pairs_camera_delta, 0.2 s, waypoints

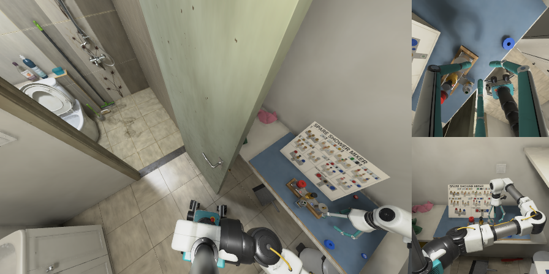R 651 429 710, 1 51 86, -77 55 -32, 51, tips 0 -32 199, 28 16 199, -28 16 199. Base. Camera 1827, -1 -51 -86

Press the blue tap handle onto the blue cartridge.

position x=+16 y=+88 z=-19 rotation rx=-0.2 ry=-0.1 rz=+0.0 grip=+1 thumb thumb_x=+0 thumb_y=-1 thumb_z=+0 index index_x=+0 index_y=+0 index_z=+0 middle middle_x=+0 middle_y=+0 middle_z=+0 | base forward=+0 left=+0 turn_left=+0.0
